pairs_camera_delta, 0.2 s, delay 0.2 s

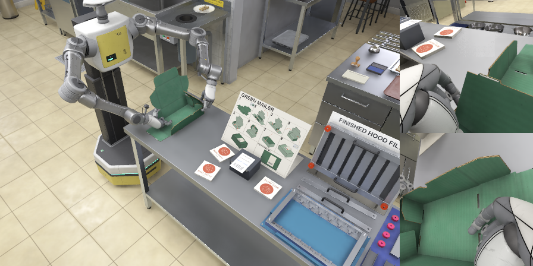R -211 -108 1881, 35 -46 82, 67 73 12, 68, tips 9 -10 131, 15 101 134, 7 47 80, -10 43 70. L 7 -161 1919, -42 68 60, -16 -71 69, 31, tips 14 -17 122, 16 -83 124, 6 -47 80, -11 -43 71. Base. Camera 1245, -1 -73 -68

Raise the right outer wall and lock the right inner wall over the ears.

R: position x=-3 y=+11 z=+13 rotation rx=+4.9 ry=+5.7 rz=+2.5 grip=+4 thumb thumb_x=+1 thumb_y=+5 thumb_z=+1 index index_x=-7 index_y=+16 index_z=-5 middle middle_x=+0 middle_y=+0 middle_z=+0 ring ring_x=+0 ring_y=+5 ring_z=+7 | L: position x=-3 y=+4 z=+1 rotation rx=+0.0 ry=-0.3 rz=-0.1 grip=-15 thumb thumb_x=+1 thumb_y=-6 thumb_z=+0 index index_x=+0 index_y=+0 index_z=+0 middle middle_x=+1 middle_y=+1 middle_z=+0 ring ring_x=+0 ring_y=+0 ring_z=+0 | base forward=+0 left=+0 turn_left=+0.0
